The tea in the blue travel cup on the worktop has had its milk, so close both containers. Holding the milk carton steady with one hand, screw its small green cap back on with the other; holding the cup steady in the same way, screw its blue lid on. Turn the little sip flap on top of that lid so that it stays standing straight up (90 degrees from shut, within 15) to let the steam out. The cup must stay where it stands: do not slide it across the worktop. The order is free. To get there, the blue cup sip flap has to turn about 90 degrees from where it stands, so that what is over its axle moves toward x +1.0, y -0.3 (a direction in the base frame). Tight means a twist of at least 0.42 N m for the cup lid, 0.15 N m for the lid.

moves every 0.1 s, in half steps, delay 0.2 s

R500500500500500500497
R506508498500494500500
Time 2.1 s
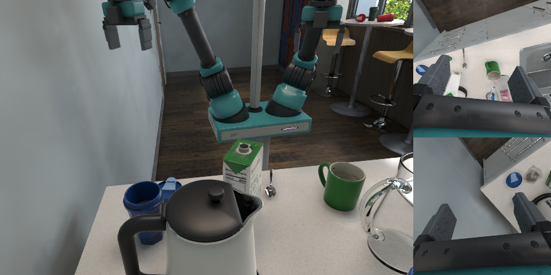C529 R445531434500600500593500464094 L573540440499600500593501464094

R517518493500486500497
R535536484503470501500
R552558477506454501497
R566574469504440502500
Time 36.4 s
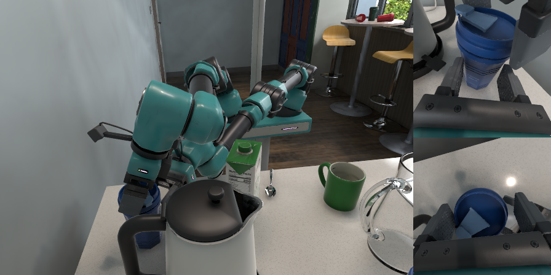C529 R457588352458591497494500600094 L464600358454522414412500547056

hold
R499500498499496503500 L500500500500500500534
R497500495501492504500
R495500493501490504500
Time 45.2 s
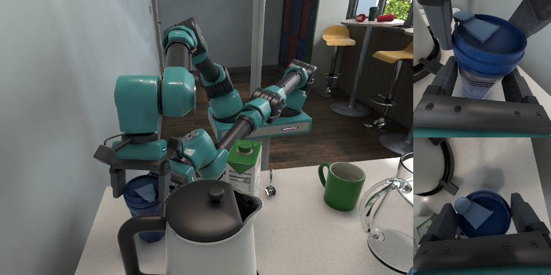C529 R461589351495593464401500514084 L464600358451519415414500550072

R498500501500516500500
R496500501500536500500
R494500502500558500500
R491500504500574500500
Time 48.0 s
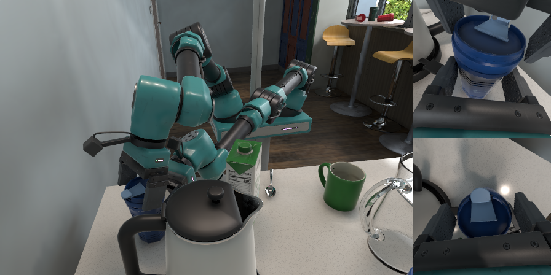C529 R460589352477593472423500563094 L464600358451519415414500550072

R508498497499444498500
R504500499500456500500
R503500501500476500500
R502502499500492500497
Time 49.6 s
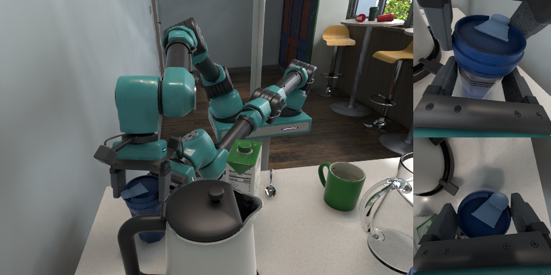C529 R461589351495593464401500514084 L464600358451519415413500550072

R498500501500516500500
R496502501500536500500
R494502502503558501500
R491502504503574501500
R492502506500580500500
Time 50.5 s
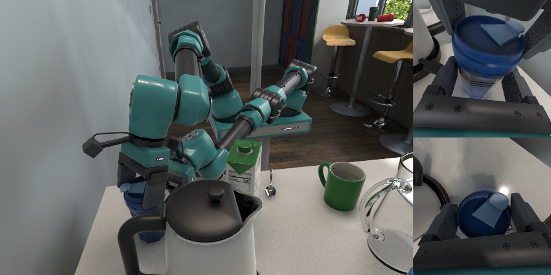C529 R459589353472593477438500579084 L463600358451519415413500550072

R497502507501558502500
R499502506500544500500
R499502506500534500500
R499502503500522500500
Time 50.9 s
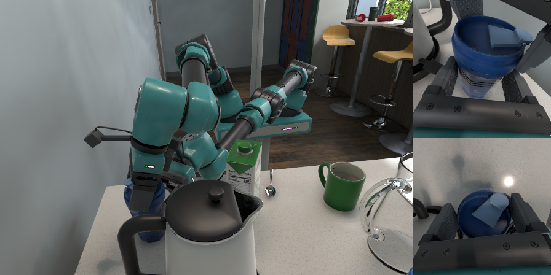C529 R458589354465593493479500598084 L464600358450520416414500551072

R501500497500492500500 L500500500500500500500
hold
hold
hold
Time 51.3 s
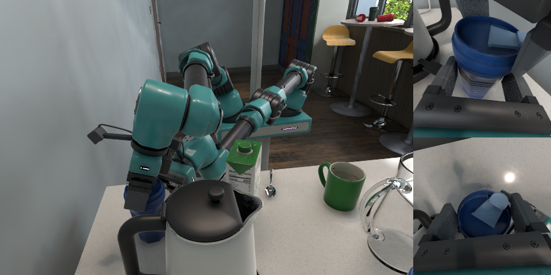C529 R458589355464593494484500599084 L464600358451519415414500550072

hold
R498500501500502500500
R498500501500506500500
R500500500500508500500
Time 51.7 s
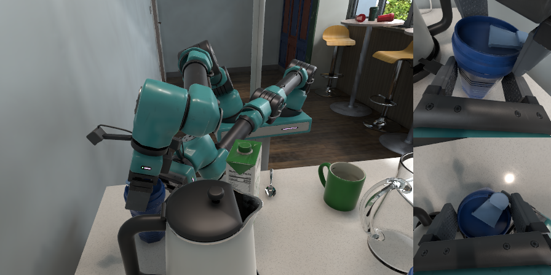C529 R458589355464593494484500599083 L464600358450519415414500551072

R501500502500512500500
R499500503500514500500
R499500503500512500500
R501500502500510500500
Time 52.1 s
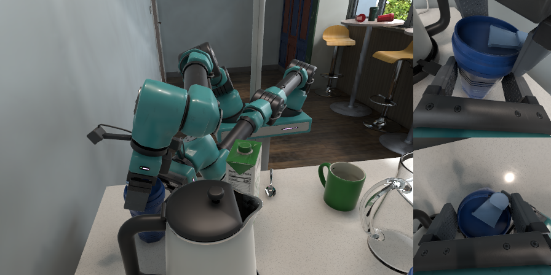C529 R458589355464593497491500600084 L463600358448520417415500553072

hold
hold
R500500500500506500500
R500500500500508500500
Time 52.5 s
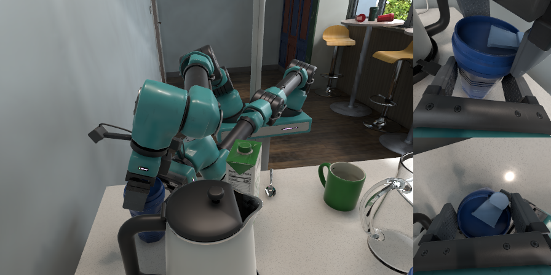C529 R458589355464593498493500600083 L463600358448519417415500553072

hold
hold
R501500502500506500510
hold
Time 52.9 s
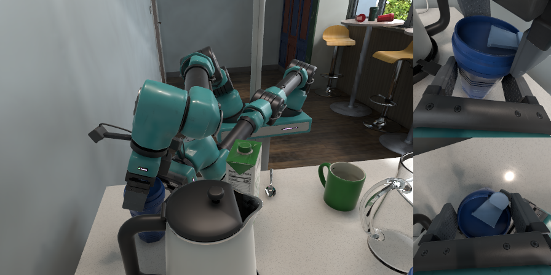C529 R458589355464593498495500600084 L464600358448520417415500553072

R500502500
hold
hold
R500498500
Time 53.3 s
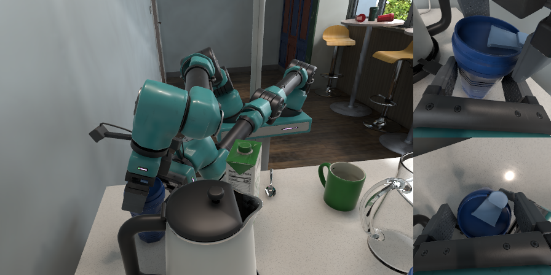C529 R458590355464593499497500600094 L463600358450519416414500551072

R501494502
R502482503499502498500
R500472507498506497500
R495474513495518493500
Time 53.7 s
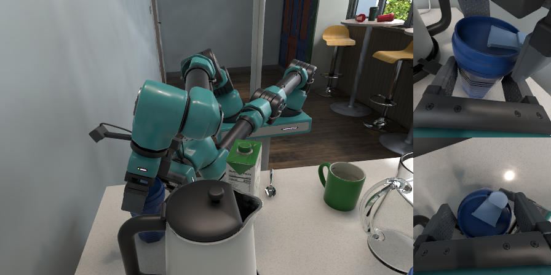C529 R458588355464593499498500600094 L463600358449519416414500552072

R486480519495534489500
R481492522492548484500
R480502524489554481497
R480504524488556479500
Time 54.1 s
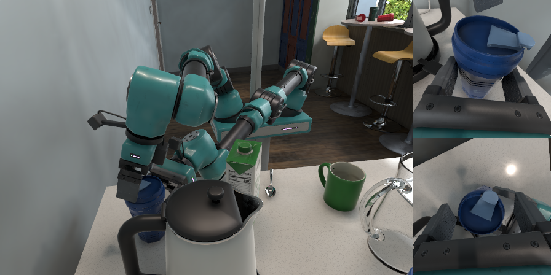C529 R457584358470595502516503599094 L463600358449519416414500552072

R484508518491552480497
R486508515492542484500
R490506510495528489497
R493500505497516495500
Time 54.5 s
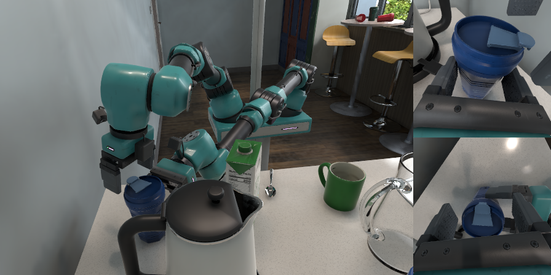C529 R452585363487599503556505583088 L464600358449519416414500552072

R498502501499506498497
R500498500500500500500
R500500500500498500497
hold
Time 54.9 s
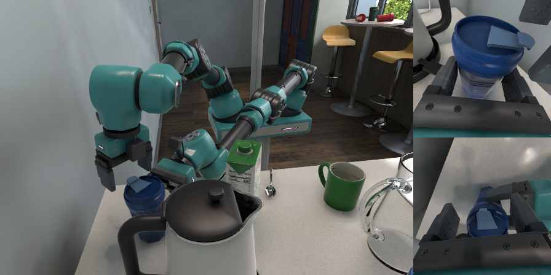C529 R452586364489599502562505578082 L464600358449520416414500552072

R500498500500500500497
hold
R500500500500500500497
hold
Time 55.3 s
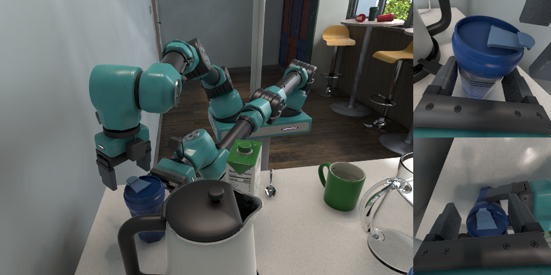C529 R452585364489599502561505579076 L463600358449520416414500552072

R500500500500500500497
R500500500
R500500500500500500497
hold
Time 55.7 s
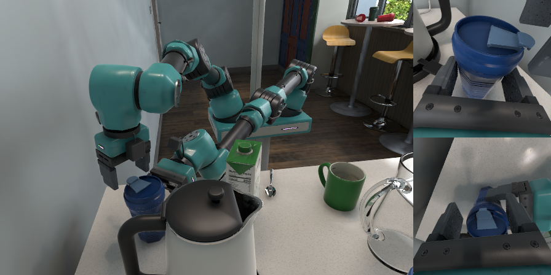C529 R452585364489599502561505579070 L463600358449520416414500552072

R500500500500500500497
hold
R500500500500500500497
hold
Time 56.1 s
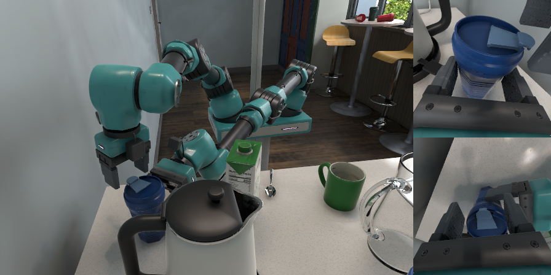C529 R452585364489599502561505579064 L463600358449520416414500552072

R500500500500500500497
hold
R500500500500500500497
hold
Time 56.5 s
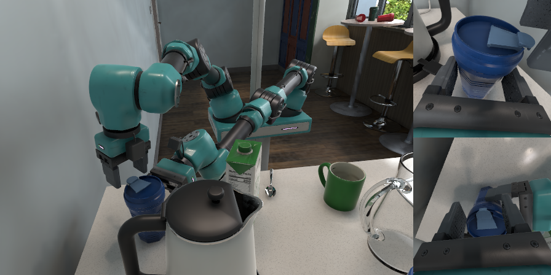C529 R452585364489599502561505579058 L463600358449520416414500552072

R500500500500500500495
R498502501
R498504501500502500496
R498506501
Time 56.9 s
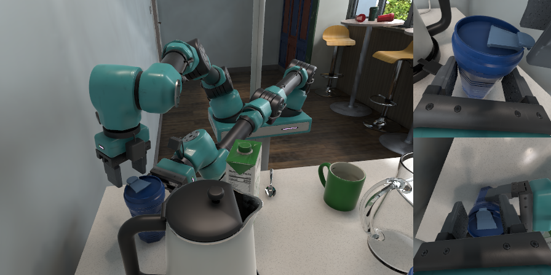C529 R452586364489599502561505579050 L464600358449520416414500552072

R498508501
R498506501
R500504500
hold
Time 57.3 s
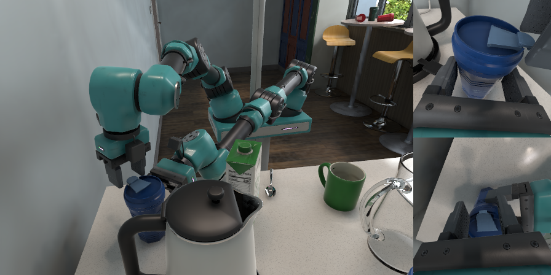C529 R451587364489599502562505578046 L464600358449520416414500552072

R500502500503500501471
hold
R499500498500500500500
R499498498
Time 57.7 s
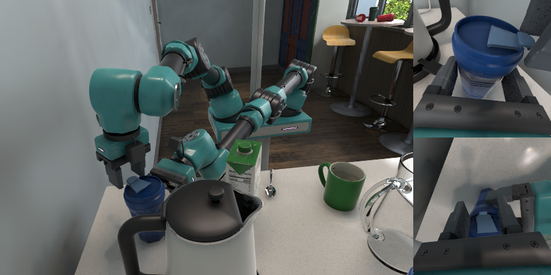C529 R451587364489599503562504578036 L463600358449520416414500552072

hold
hold
R500500500500500500492
R500496500 L500502500
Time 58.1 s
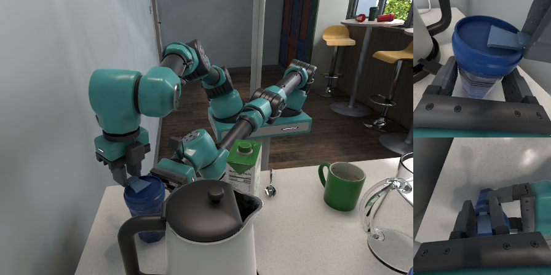C529 R451587364489599503562504578024 L464600358450520416414500552072

R502492499
R502488499 L500504500
R502484499 L500506500
R502482499498500497500
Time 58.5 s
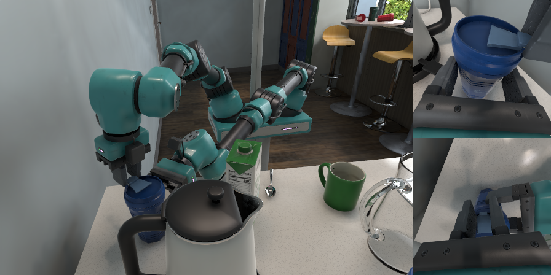C529 R451587364489599503562505578024 L464600357450519416414499551072

R502484499
hold
hold
R502498499497500499509
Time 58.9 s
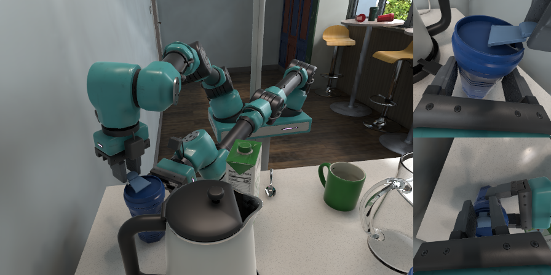C529 R452584363490599502562504578024 L463600358449519416414500552072

R504492495495500496500
R510484490493500493500 L500502500
R520480484487500492500
R529478478484500491500 L498500501
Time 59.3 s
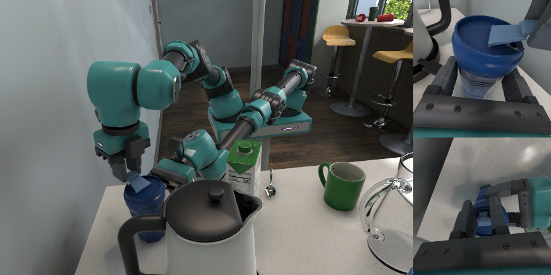C529 R452583363492600500562505578025 L464600357449519416414500551072

R530486477487500492500
R527496479492500496500
R514496488494500499500
hold
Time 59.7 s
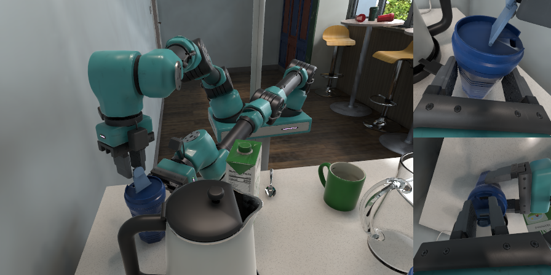C529 R458579358497600491562509578023 L464600358450519416414500551072

hold
R500500500500500500523 L500500500500500500522
hold
hold
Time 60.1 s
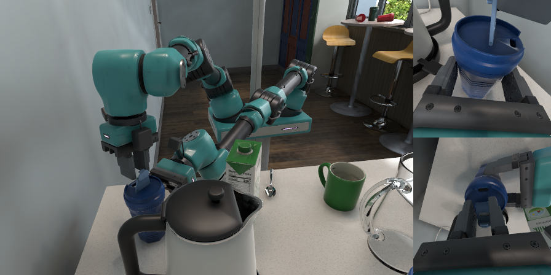C529 R458579358497599490562510578023 L463600358449519416414500552072

hold
hold
hold
R500500500500500500540
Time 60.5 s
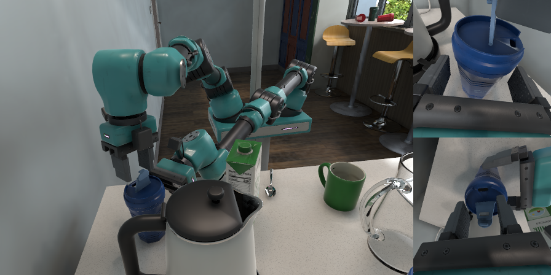C529 R458579358497599490562510578046 L463600358449519416414500552094

R495498503500500500540 L501500502500498500500
R490494510500500500539 L507498507500494500500
R486484522 L515494519500490500500
R483474536 L521492531500490500500
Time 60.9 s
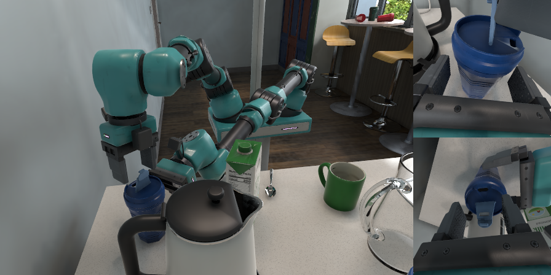C529 R458579358497599490562510578068 L464600358451519415414500550094

R480464545 L525490544500488500500
R482454556 L533486552500486500500
R487452559 L536486556502486499500
R491458550 L533488548502488499500
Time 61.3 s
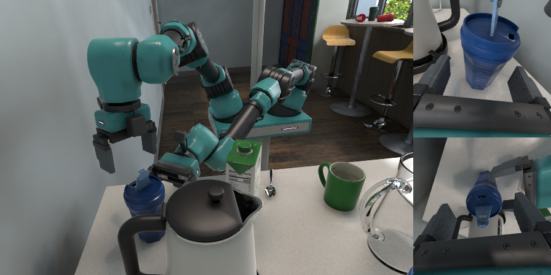C529 R454573366497599489562510578093 L469598365458519411409500542094

R495474532 L521496531502492499500
R499488516 L509498513
L502500503
hold
